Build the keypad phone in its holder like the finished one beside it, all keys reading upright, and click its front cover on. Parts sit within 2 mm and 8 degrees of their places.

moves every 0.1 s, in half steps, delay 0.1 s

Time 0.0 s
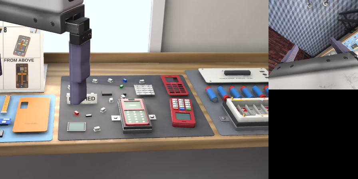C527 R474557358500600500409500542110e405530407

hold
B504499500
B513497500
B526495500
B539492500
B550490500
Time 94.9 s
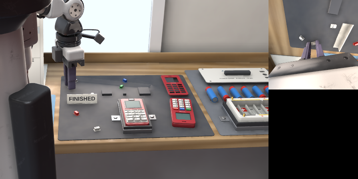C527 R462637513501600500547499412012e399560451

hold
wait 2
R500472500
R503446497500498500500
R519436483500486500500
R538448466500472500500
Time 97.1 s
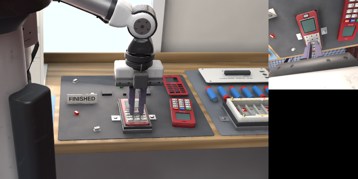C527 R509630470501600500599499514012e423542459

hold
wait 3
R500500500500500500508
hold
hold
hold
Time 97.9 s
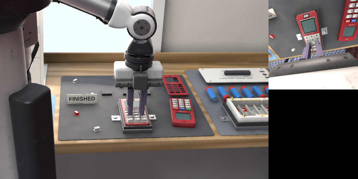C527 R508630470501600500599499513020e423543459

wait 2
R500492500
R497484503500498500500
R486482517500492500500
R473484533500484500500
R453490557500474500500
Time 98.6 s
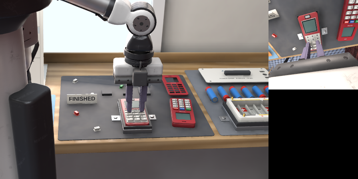C527 R507628471501600500599499516020e422541458

R436496575500464500500e456508484
R423500590500458500500
R421500595500456500500
R420500597500456500500
R417500596500456500500
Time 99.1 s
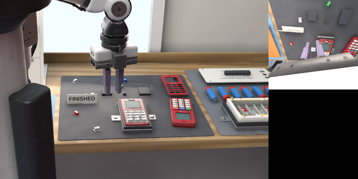C527 R491626491501600500589499546020e412543454

R417500596500454500500
R419502596501454502500
R427512588501458502500
R435522578500464500500
R451536558500474500500
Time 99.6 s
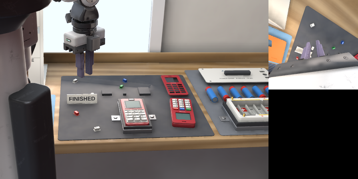C527 R471627515501600500564500577020e408546454

R470542537501484502500
R487538516503492501500
R496526506
R500514500
hold
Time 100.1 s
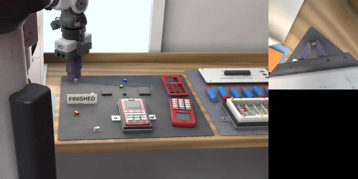C527 R463636524501600500552500585020e409553456

hold
hold
R500500500500500500490
hold
hold
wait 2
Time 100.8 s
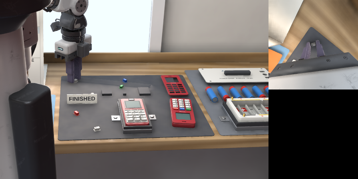C527 R464637524501600500552499585012e409553456

hold
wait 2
R500472500
R503446497500502500500
R515436480500510500500
R533448460500520500500
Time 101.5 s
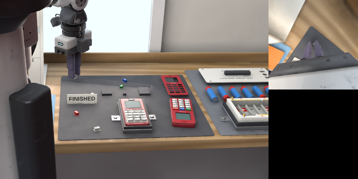C527 R464631524501600500553499585012e409550455

R554468433500534500500
R573484412500544500500
R582496397498550501500
R585498394498552501500
R585502394497552499500
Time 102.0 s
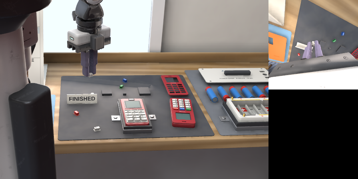C527 R480624503500600500579500561012e409541452

R586502396499552498500e523498512
R581508400499550498500e529504518
R575514407500546500500e537506521
R556522428500536500500
R537528454498524501500
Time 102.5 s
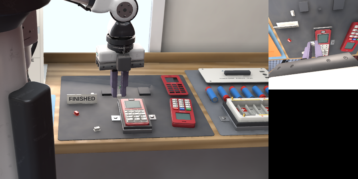C527 R501626477500600501598500521012e417541456

R517526480
R506520493499502498500
R500512500
R498506501500500500500
hold
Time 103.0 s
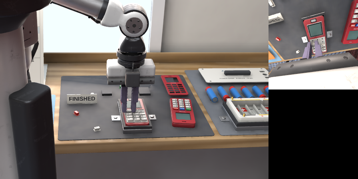C527 R504631473501600500599499514012e419544458

R500502500
hold
hold
R500500500500500500508
hold
hold
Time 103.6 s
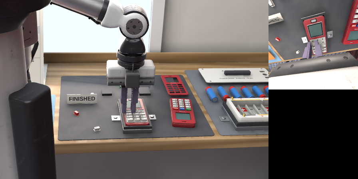C527 R504631473500600500599500514015e419544458

hold
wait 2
R497490499
R491482495500496500500
R459488474500482500500e454500478
R425502452500466500500e420514465
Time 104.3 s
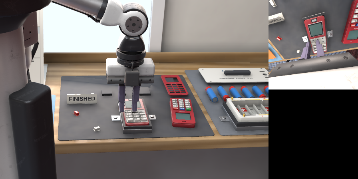C527 R503629473500600500599500515020e418543457

R411522445500460500500e412516457
R420538451500466500500e433506459
R452540468498480501500e462508477
R482528488498492501500
R499514498
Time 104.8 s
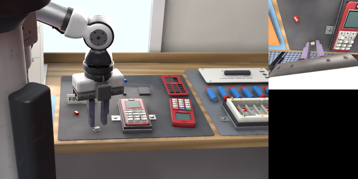C527 R485636461500600500591500541020e401546449

hold
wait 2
R501500502500500500490
R500500500
hold
hold
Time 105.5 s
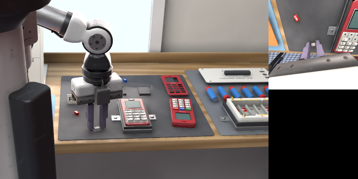C527 R485637461500600500591500542020e401546449

hold
hold
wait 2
R501472502
R509444505500502500500
R536436517500510500500
